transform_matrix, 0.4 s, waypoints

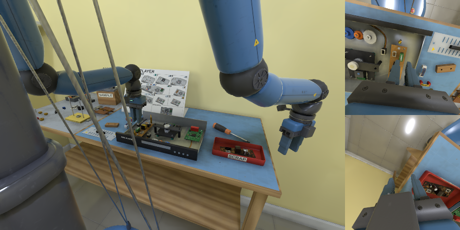R 405 -546 72, 0 0 -100, -62 78 0, 46. L 389 98 84, 0 0 -100, 0 100 0, 18. Base. Camera -198 -301 436, 85 31 -43, 35 -94 1
right matrix: -0.782 -0.624 -0.002 0.405 -0.624 0.782 0.000 -0.546 0.001 0.001 -1.000 0.072; gripper: 0.046
left matrix: -1.000 0.003 0.003 0.389 0.003 1.000 -0.001 0.098 -0.003 -0.001 -1.000 0.084; gripper: 0.018
base: 0.000 0.000 0.000

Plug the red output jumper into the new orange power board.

left matrix: -1.000 0.004 0.001 0.459 0.004 1.000 0.002 0.165 -0.001 0.002 -1.000 0.095
